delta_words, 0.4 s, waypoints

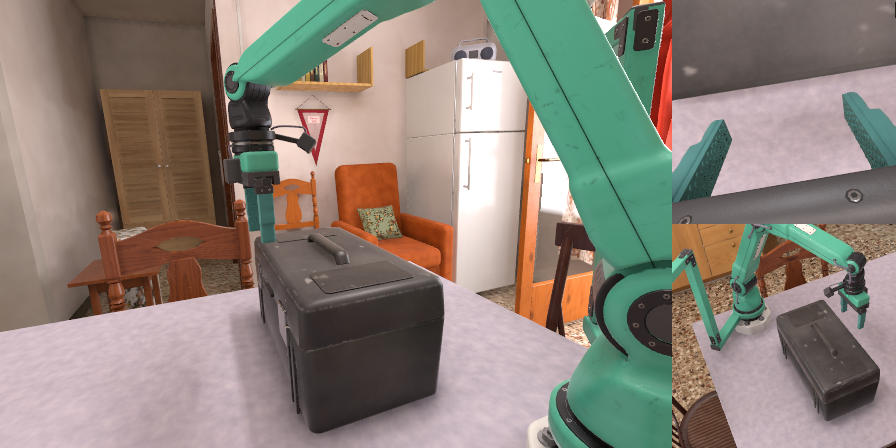R -126 113 533, 0 100 0, 42 0 -91, 87. Camera 1097, -1 20 98, 100 4 0

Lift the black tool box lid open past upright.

R left 16 down 29 near 6 cw 3
